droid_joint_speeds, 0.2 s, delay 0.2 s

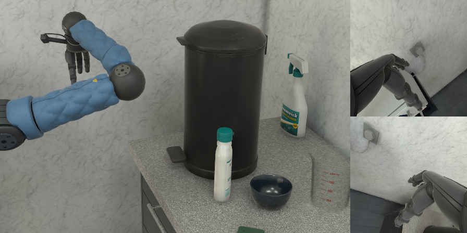R joints 28 106 -3 118 95 -73 35, 396 -453 309, -1 1 -100, 99 -13 -2, 96, tips 17 -13 122, 29 106 123, 6 107 125, -18 107 121. L joints 113 5 -81 86 73 -97 79, 496 -54 328, 0 0 -100, -100 0 0, 96, tips 17 13 122, 29 -106 123, 6 -107 125, -18 -107 121. Torso joints 474. Camera -1304 -377 958, 88 -21 -43, -23 -97 0

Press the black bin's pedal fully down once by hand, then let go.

[0.51, 0.47, -0.91, 0.06, 0.00, 0.28, 0.25, 0.00, 0.000, 0.000, 0.000, 0.000, 0.000, 0.000, 0.000, 0.000, 0.000, 0.000, 0.000, 0.000, 0.00, 0.00, 0.00, -0.01, 0.00, 0.00, -0.01, 0.00, 0.000, 0.000, 0.000, 0.000, 0.000, 0.000, 0.000, 0.000, 0.000, 0.000, 0.000, 0.000, 0.000]
